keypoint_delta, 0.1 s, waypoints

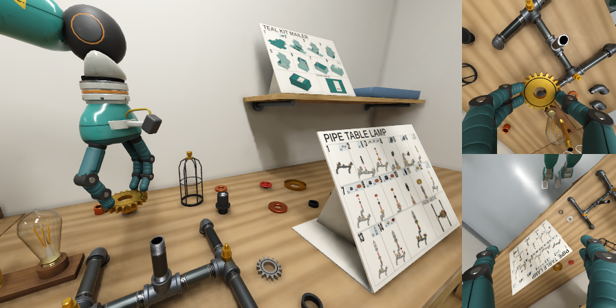R 293 -168 196, 0 100 0, -97 0 25, 126, tips 0 -75 146, 12 74 147, -12 74 147. L -187 139 280, 1 100 2, -26 2 -97, 47, tips 0 34 145, 12 -31 147, -12 -31 147. Base. Head 14 15. Camera 312, 0 25 97, 100 0 0

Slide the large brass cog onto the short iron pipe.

R500500500500499500500499500 L529489478492500517509501479t500486497i500511498m500512497 B499500500
